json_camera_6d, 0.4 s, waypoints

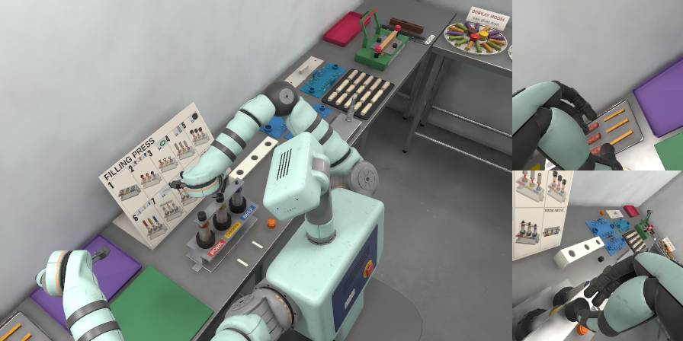R -107 62 1199, 1 64 77, 35 -72 59, 13, tips 13 26 104, 20 52 106, 6 51 105. L -415 263 901, 0 67 75, 94 26 -24, 21, tips 14 -16 90, 14 -62 92, 5 -37 63. Base. Camera 1181, 0 -67 -75
{"right": {"position": [-0.107, 0.062, 1.199], "rotation": [-0.935, -0.263, 0.236, 0.353, -0.723, 0.594], "gripper": 0.013, "thumb": [0.013, 0.026, 0.104], "index": [0.020, 0.052, 0.106], "middle": [0.006, 0.051, 0.105]}, "left": {"position": [-0.415, 0.263, 0.901], "rotation": [0.354, -0.698, 0.622, 0.935, 0.264, -0.236], "gripper": 0.021, "thumb": [0.014, -0.016, 0.090], "index": [0.014, -0.062, 0.092], "middle": [0.005, -0.037, 0.063]}, "base": [0.000, 0.000, 0.000]}

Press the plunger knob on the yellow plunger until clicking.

{"right": {"position": [-0.107, 0.065, 1.202], "rotation": [-0.935, -0.264, 0.236, 0.354, -0.723, 0.593], "gripper": 0.000, "thumb": [0.013, 0.031, 0.104], "index": [0.020, 0.042, 0.106], "middle": [0.006, 0.043, 0.105]}, "left": {"position": [-0.415, 0.263, 0.901], "rotation": [0.354, -0.698, 0.623, 0.935, 0.265, -0.235], "gripper": 0.021, "thumb": [0.014, -0.016, 0.091], "index": [0.014, -0.062, 0.092], "middle": [0.005, -0.037, 0.063]}, "base": [0.000, 0.000, 0.000]}
